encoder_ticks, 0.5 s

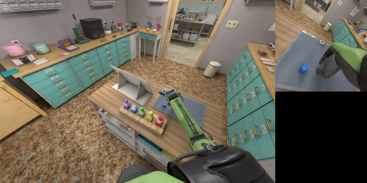R joints 10 32 98 -90 61, 490 -429 80, 0 1 -100, 47 -88 -1, 6, tips 16 31 123, 16 62 124, 6 43 73, -10 40 64. Torso joints 793. Base. Head -17 46. Camera 127 -25 709, 66 -21 -72, -30 -95 0
2163,2413,3163,1020,2747,6,16,31,123,16,62,124,6,43,73,-10,40,64,793,0,0,2048,1852,2570

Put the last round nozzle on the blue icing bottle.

2171,2429,3099,1056,2784,16,15,25,124,15,69,125,6,43,75,-10,40,66,793,0,0,2048,1852,2570
